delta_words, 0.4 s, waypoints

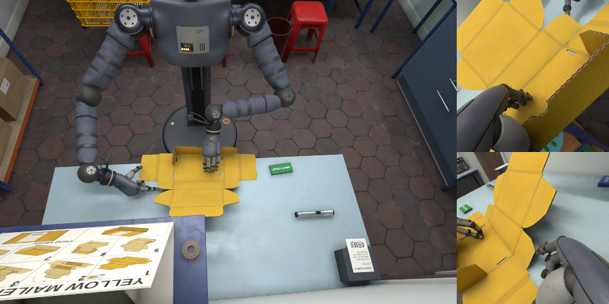R -268 1032 396, 54 63 55, 63 13 -77, 72, tips 15 -12 123, 15 106 124, 6 44 74, -10 40 66, -21 39 59. L -23 1058 508, 5 100 -6, 13 6 99, 96, tips 14 16 120, 21 -106 124, 4 -106 125, -13 -107 122, -28 -104 102. Base. Camera 1071, 5 89 46, 100 -6 0

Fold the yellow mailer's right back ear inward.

R right 22 up 14 away 27 tipnear 2 cw 4 open 1t500500500i501500500m500500500r500500501l500500500 L right 2 down 14 away 5 tipaway 3 tipright 1 close 3t500499500i500500500m501515503 B500500500
